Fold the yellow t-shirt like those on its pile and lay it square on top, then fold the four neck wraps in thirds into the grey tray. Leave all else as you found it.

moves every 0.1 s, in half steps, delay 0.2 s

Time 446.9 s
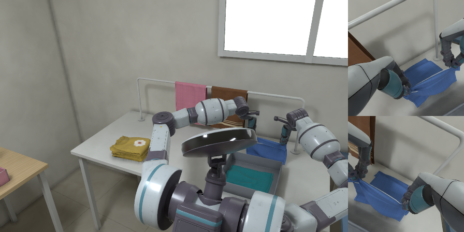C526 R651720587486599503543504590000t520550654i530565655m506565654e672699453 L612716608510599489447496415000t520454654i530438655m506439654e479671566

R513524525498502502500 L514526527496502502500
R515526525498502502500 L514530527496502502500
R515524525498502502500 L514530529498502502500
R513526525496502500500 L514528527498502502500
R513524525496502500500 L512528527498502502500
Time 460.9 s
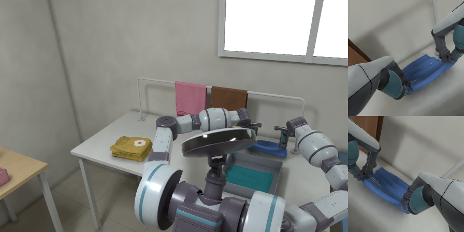C526 R654732593492600506532497595000t521550653i530564655m506563654e670703454 L616731611510599497448503415000t522455654i530436655m506437655e482676566

R504444508502504502500 L503442510
R502438508e497466514 L501440510e504470498
R502438506500502500500e499462512 L500438508500498498500e502466494
R502436504502502500500 L500436504
R498438502 L500438502502500498500
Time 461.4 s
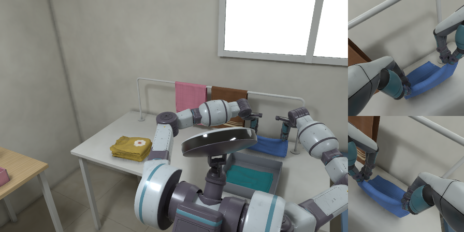C526 R655719596491599508534496594000t521550653i530564655m506563654e669697458 L617718614511599497448504414000t522455654i530436655m506437655e484670566

R498436500502502500500 L500436502
R498438500502502500500 L498438500500500498500
R498436500502502500500 L496436500502500498500e498468496
R496438500502502500500 L496436500502500498500e498466494
R496436500502502498500e496480504 L496436502e500468494
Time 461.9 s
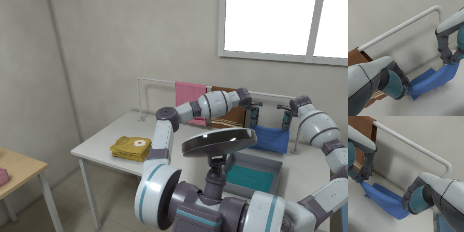C526 R655700596491599510536494593000t521550653i530564655m506563654e669689460 L617699615513599498449505414000t522454654i530436655m506437655e484663565

R496438500502502498500e496466508 L496436502502500498500e502472494
R494438502502502500500e496460508 L496438502e500472496
R494432502 L496436500502500498500e504472494
R492438500502502500500 L496440500e502474492
R494438500 L496438502502500498500e502472492
